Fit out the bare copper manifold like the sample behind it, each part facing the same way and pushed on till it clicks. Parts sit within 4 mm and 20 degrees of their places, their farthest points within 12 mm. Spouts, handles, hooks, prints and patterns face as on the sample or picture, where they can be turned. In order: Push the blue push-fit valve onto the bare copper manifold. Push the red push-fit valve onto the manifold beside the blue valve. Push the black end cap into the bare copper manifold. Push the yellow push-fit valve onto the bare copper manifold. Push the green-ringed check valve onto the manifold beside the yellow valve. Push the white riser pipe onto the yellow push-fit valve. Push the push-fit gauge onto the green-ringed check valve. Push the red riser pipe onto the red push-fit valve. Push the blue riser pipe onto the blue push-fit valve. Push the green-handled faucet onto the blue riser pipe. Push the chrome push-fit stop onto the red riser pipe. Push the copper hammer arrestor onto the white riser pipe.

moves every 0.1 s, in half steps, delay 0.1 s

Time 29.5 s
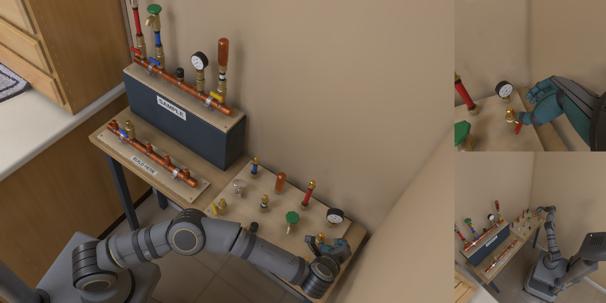C552 R583751366490572569599501514028t513519604i518560605m504559605e488707350

hold
R497510513
R495520524
R493532538
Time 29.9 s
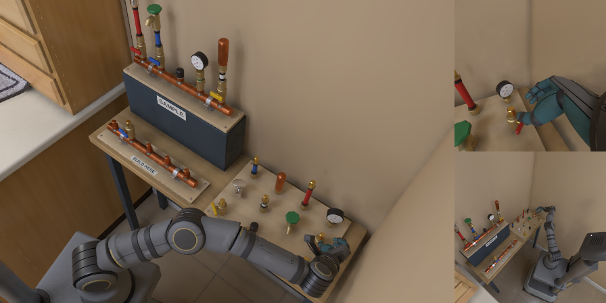C552 R583753368490572569599501514028t513519604i518560605m504559605e488707352

R495538544t500503500i500499500m500497500
R494536540t500505500i500497500m500495500
R494530532500500498500m500495500
R496518519t500504500i500497500m500495500
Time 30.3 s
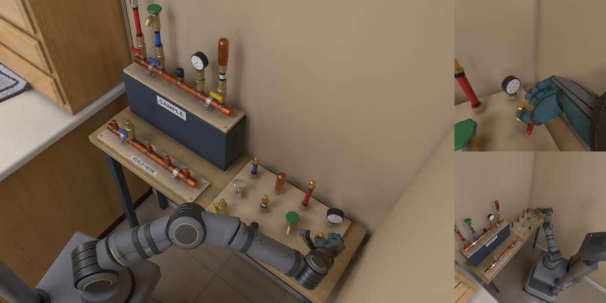C552 R582758374490572569599501514023t513522604i518558605m504556605e488707354

Rt500504500i500497501m500495500
Rt500504500i500497501m500495500
Rt500504500i500496500m500495500
Rt500499500i500494500m500500499
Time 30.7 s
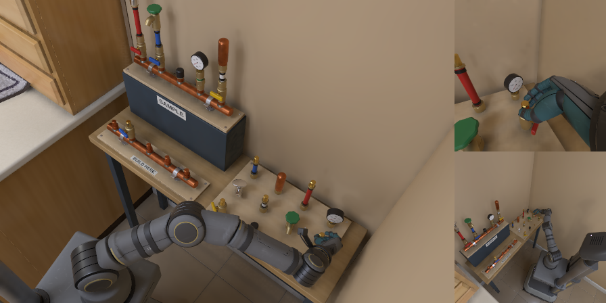C552 R582760376491572569599500514015t513526605i518555606m504551606e487707356

Ri500494500
Ri500494500
Rt500503499i499498499
Rt500508498i499496498m500498500
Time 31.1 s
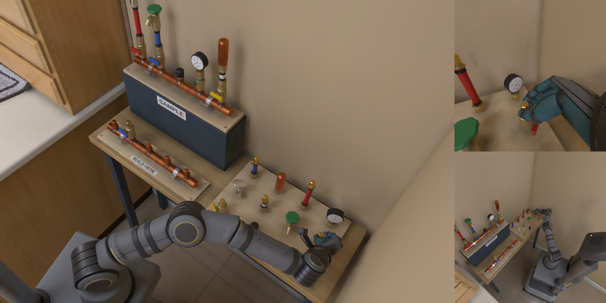C552 R582760376491572569599500514014t513524605i518549606m504551605e487707356

Rt501513497i499495498m500497500
Rt501511497i500494498m500497499
Ri500493497
Rm500496498
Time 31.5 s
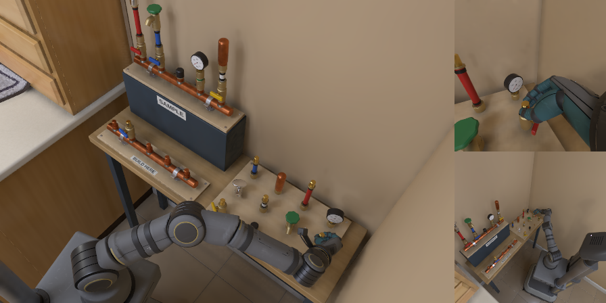C552 R582760376491572569599500514011t513527604i518550606m504551605e487707356

hold
hold
R500494500
R500482500e501486504
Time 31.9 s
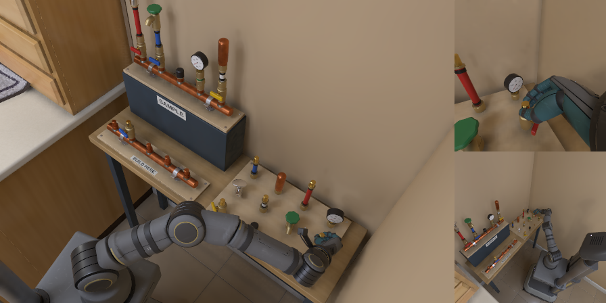C552 R582760376491572569599500514011t513527604i518549605m504551605e487707356

R500462502e501468504
R498444502e500452502
R498438500e498448498
R498444500t501510497e500452498
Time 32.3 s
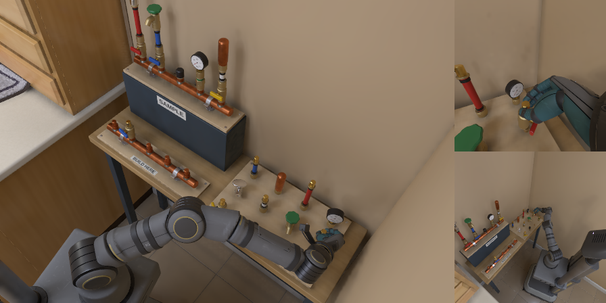C552 R582752376491572569599500514011t513527604i518549605m504551605e487701356

R500454500t501512497i499493498m500496499e502458500
R500460500t502513496i499492497m500495498e502458500
R500470500e504462501
Ri499491497
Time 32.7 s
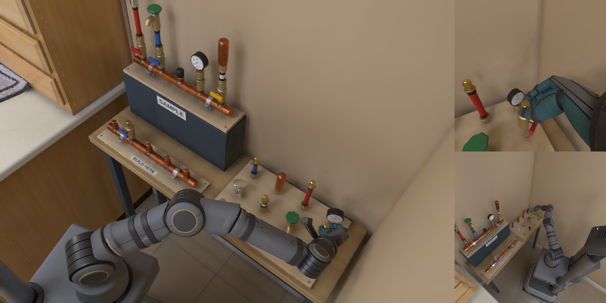C552 R582745376491572569599500514011t513527604i518550605m503550605e487695356

hold
Rt501512496
hold
hold
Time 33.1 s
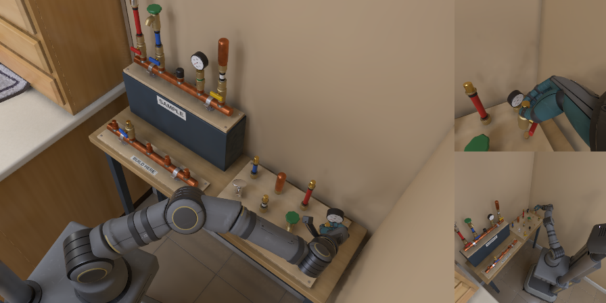C552 R582744376491572569599500514010t513527604i517550605m503549604e487692356

R482488512
R462480524500502500500
R434468544500506500500
R414460556498508500500
